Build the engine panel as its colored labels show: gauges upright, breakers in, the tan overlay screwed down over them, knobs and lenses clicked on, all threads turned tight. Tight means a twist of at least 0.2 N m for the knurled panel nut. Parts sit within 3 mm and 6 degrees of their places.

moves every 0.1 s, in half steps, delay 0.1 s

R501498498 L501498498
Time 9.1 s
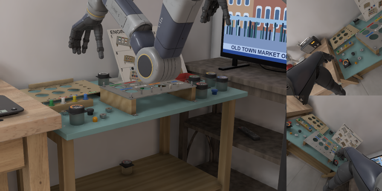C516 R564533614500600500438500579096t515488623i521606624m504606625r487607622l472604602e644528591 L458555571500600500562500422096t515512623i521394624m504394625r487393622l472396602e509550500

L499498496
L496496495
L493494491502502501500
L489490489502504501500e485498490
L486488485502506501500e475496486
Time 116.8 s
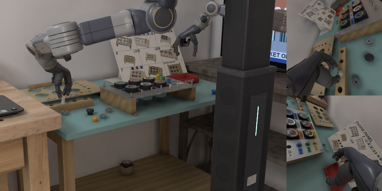C516 R550581718500600500403500526062t515508624i524585625m506585625r490540566l479539560e648539686 L421607632500600500460500408022t515471624i524435625m506434625r490460565l479461559e443540542

L504522499t500501500i500501500m500501500r500500501l500500501
L502516499t500495499i500503499m500503499r500500499l501500499e498502507
L501510498t500499501i500503501m500504501r500500501l501500501e497498505
L501504498e499504504
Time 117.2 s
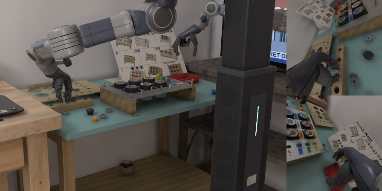C516 R550581718500600500403500526062t515508624i524585625m506585625r490540566l479539560e648539686 L421612631500600500460500408016t515468623i524437625m506437625r490460565l479461559e443543543

Lt500499501i500503500m500504500l500500501
Lt500497501i500506500m500506500
Lt500496500i500506500
Lt500500499i500505500m500500499
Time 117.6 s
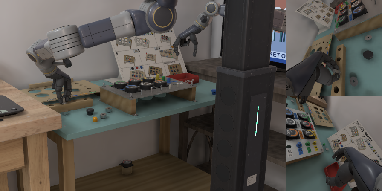C516 R550581718500600500403500526062t515508624i524585625m506585625r490540566l479539560e648539686 L421612631500600500460500408012t515467625i524441625m506440626r490460566l479461560e443543543

L502500499t500500499i500507499
Lt500491498i499503499m500505498r500500499l500500499
L502496499t501486497i499504498m500507498r500500497l501500497
L501482498t501488497i499502498m500506499
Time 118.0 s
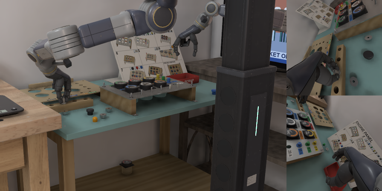C516 R550581718500600500403500526062t515508624i524585625m506585625r490540566l479539560e648539686 L421612631500600500460500408007t514466624i524445626m506443625r490460566l479461559e443543543

L499466498i499505498r500500497l501500497
L502448499t502490497i498506498m499505498r500500497l501500497
L509432502t502489496i498507497m499506497r500500497e494456493
L527424507t502489497r500500497l500500498
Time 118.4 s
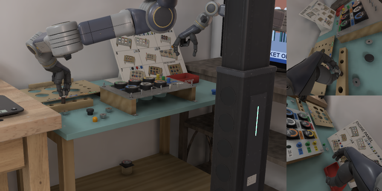C516 R550581718500600500403500526062t515508624i524585625m506585625r490540566l479539560e648539686 L422603632500600501460500408006t515464624i524444626m506444625r490460562l479461555e443540542

L546424516r500500497l500500498
L570440527
L588460534e495464505
L597478538r500499498l500499499e492462515
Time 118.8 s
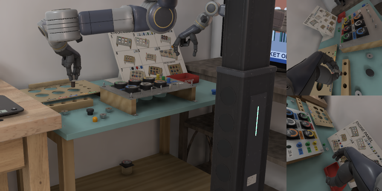C516 R550581718500600500403500526062t515508624i524585625m506585625r490540566l479539560e648539686 L431590635500600500460500408005t515464624i524444625m506444625r490460559l479461553e443530540

L601490536500498500500
L601494536
L601494536r499499499l500499499e485470544
L601496536e484462554
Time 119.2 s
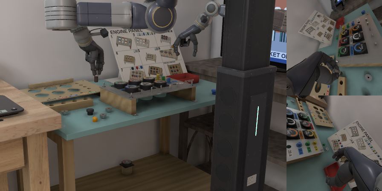C516 R550581718500600500403500526062t515508624i524585625m506585625r490540566l479539560e648539686 L456587645499600500461500408005t515464624i524444625m506444625r491459557l479460552e440523544

L601496536e485462566
L601494536r500498499l500499499e488460578
L601494536e490476586
L601494536e491500588
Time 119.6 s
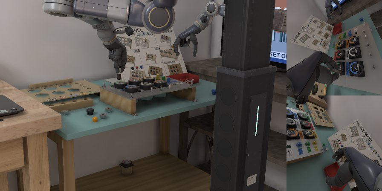C516 R550581718500600500403500526062t515508624i524585625m506585625r490540566l479539560e648539686 L478586653499600500461500408005t515464624i524444625m506444625r490457556l478459551e437514559

L599494537
L599496537
L601496536
L601494536e523508612
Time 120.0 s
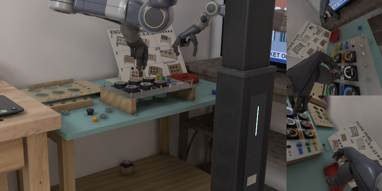C516 R550581718500600500403500526062t515508624i524585625m506585625r490540566l479539560e648539686 L501585662499600500461500408005t515464624i524444625m506444625r490457556l478458551e437513581

L599496535e535510613
L599502535e540518607
L596510534502498499500e551524604
L583524529e549528586
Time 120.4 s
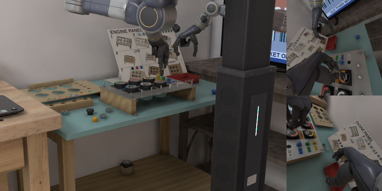C516 R551581718500600500403500526062t515508624i524585625m506585625r490540566l479539560e648539686 L520585669500600500461500408005t515464624i524444625m506444625r490457556l478458551e444516606

L562536520t502488496i498508497m500506497
L534538509t502487496m500507497
L513534501t502488496
L503520497t501489497i498507498m500506498
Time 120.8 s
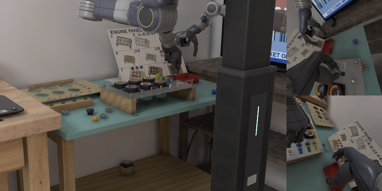C516 R551581718500600500403500526062t515508624i524585625m506585625r490540566l479539560e648539686 L535593675499600500462500408005t515464624i524444625m506444625r490457556l478458551e453523620

hold
L499498498
hold
hold
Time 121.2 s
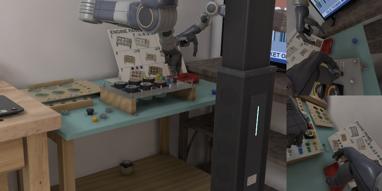C516 R551581718500600500403500526062t515508624i524585625m506585625r490540566l479539560e648539686 L535595675500600501462500408006t515465625i523444626m506445625r490457556l478458551e453525621

hold
hold
L497498497
hold
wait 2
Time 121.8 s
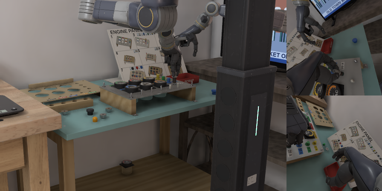C516 R551581718500600500403500526062t515508624i524585625m506585625r490540566l479539560e648539686 L534595675500600501462501408006t515465625i523444626m506445625r490457556l478458551e453525621

L501502496
L501506496502496499500
L501510496504496499500
L499510496
L499510496
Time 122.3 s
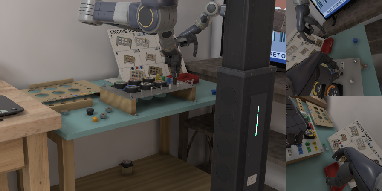C516 R551581718500600500403500526062t515508624i524585625m506585625r490540566l479539560e648539686 L535596675500600502463502407006t515465625i523444626m506445625r490457556l478458551e453527621

L499510498m499506496e503500503
L499510498
L499510498
L499510496
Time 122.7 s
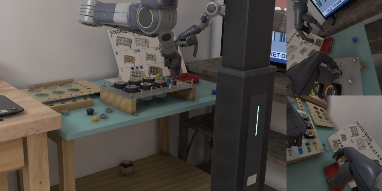C516 R551581718500600500403500526062t515508624i524585625m506585625r490540566l479539560e648540686 L534599675500600502463502407005t515465625i523444626m506445624r490457556l478458551e453528621

L499510496
L499510496
L499510498
L499510498
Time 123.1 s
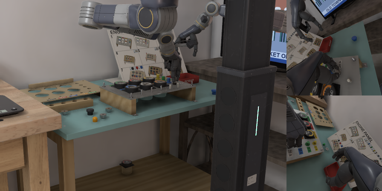C516 R551581718500600500403500526062t515508624i524585625m506585625r490540566l479539560e648540686 L535601675500600502463502407005t515465625i523444626m506445624r490457556l478458551e453530621

L499510496
L499508496
hold
hold
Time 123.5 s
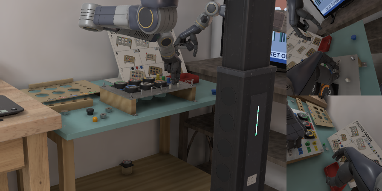C516 R551581718500600500403500526062t515508624i524585625m506585625r490540566l479539560e648540686 L534603675500600502463502407005t515465625i523444626m506445624r490457556l478458551e453532621

L499500498t500490497i499507498m500505498
Lt500496499i500503499m500502499
Lt500501500i500499500m500499500
Lt500502500i500498500m500498500
Lt500503500i500496500m500497500
Lt500504500i500496500m500496500
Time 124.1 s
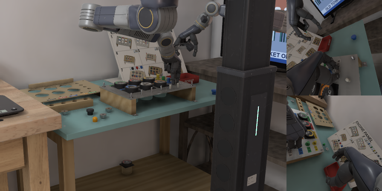C516 R551581718500600500403500526062t515508624i524585625m506585625r490540566l479539560e648540686 L534603675500600502463502407009t515467625i524442626m506443624r490457556l478458551e453532621

Lt500505500i499492500m500493501r500502504l500501503
Lt500503500i500495500r500501503
Lm501495501r500502507l501502506
Lm501499500r500500504l501501503
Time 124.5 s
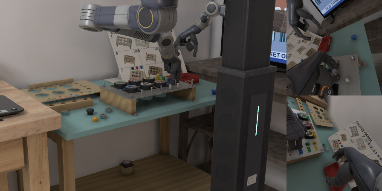C516 R551581718500600500403500526062t515508624i524585625m506585625r490540566l479539560e648540686 L534603675500600502463502407020t515471625i523435626m506436625r490458559l478459553e454532621

Lr500500504
Lr500500502l500500502
Lr500500502
L499488498r500500502
L499476498l500500502
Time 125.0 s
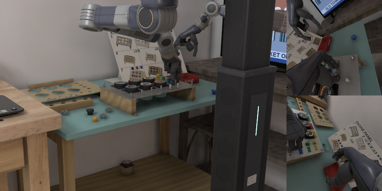C516 R551581718500600500403500526062t515508624i524585625m506585625r490540566l479539560e648540686 L534603675500600502463502407021t515471625i524435626m507436625r490459564l478460557e454532621

L499464496r500501501
L499456496r500501501e498462501
L501450498
L501448498
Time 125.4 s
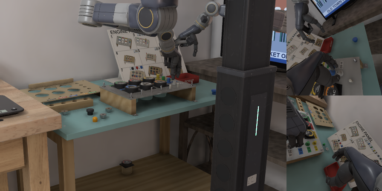C516 R551581718500600500403500526062t515508624i524585625m506585625r490540566l479539560e648539686 L534596675500600502464502407021t515471625i524435626m507436625r490459566l478461559e453526620

L499456496
L499466496
L501482498
L499492498
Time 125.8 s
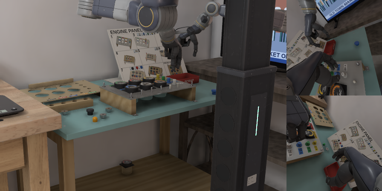C516 R551581718500600500403500526062t515508624i524585625m506585625r490540566l479539560e648539686 L534587674500600502463502407021t515471625i524435626m507436625r490460566l478460559e453520620

hold
hold
hold
Lt500502500i500496500m500498500
Lt500513502i500484502m500489502r500502510l501501503
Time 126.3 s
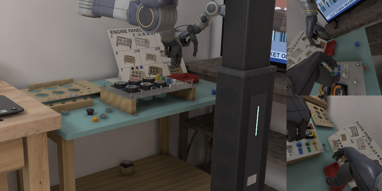C516 R551581718500600500403500526062t515508624i524585625m506585625r490540566l479539560e648539686 L534586675500600502463502407021t515471625i524435626m507436625r490460566l478460559e453520620

Lt500528501i499473502m499477503r498493535l502503520
Lt500535498i497466498m498465500r497461553l498483543
Lt500528496i497475496m498473499r496442544l493447543
Lm498481497r498449520l490437522
